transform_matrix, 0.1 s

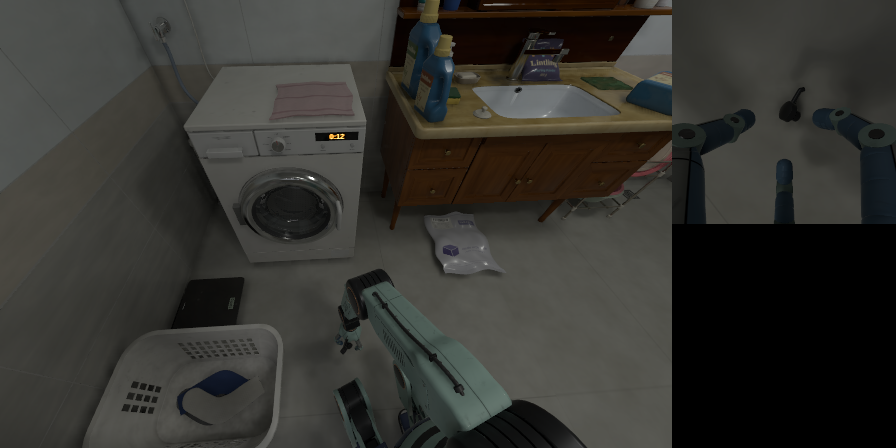R 377 4 92, -12 0 -99, 94 34 -11, 62, tips 0 -39 147, 34 19 147, -33 20 147. Base. Camera 96 182 1258, 61 -24 -76, -37 -93 0
matrix: -0.334 0.935 -0.118 0.377 0.941 0.337 0.003 0.004 0.042 -0.110 -0.993 0.092; gripper: 0.062; thumb: 0.000 -0.039 0.147; index: 0.034 0.019 0.147; middle: -0.033 0.020 0.147
base: 0.000 0.000 0.000

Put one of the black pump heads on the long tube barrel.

matrix: -0.343 0.935 -0.095 0.380 0.939 0.344 0.002 0.005 0.034 -0.089 -0.995 0.073; index: 0.035 0.020 0.147
